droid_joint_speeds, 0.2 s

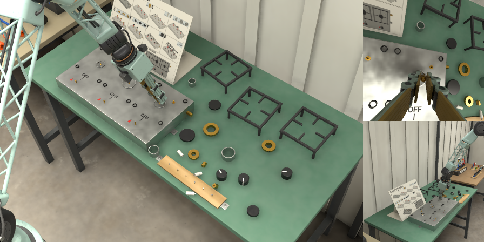R joints -18 42 112 -54 25 -114, 804 130 98, 28 -27 -92, -3 -96 27, 13. Torso joints 147. Camera 22 -810 1435, 43 46 -78, 67 -74 -6

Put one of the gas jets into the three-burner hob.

[0.00, -0.05, 0.26, -1.19, -0.26, 1.21, 1.00, 0.000]
